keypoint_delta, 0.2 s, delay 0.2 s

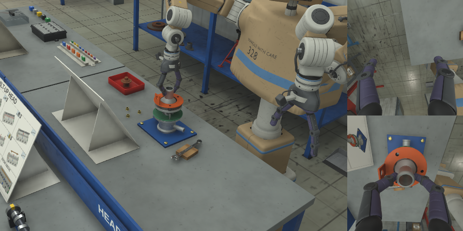R 30 770 1403, 0 100 0, 77 0 63, 30, tips 0 -23 145, 0 24 146. L 349 579 851, 0 100 0, -50 0 87, 126, tips 0 75 146, 0 -74 147. Base. Camera 961, 3 53 85, 100 -6 0

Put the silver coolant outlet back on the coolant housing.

R500503500511500509489500491t500524490i500466485 L500500500 B500500500
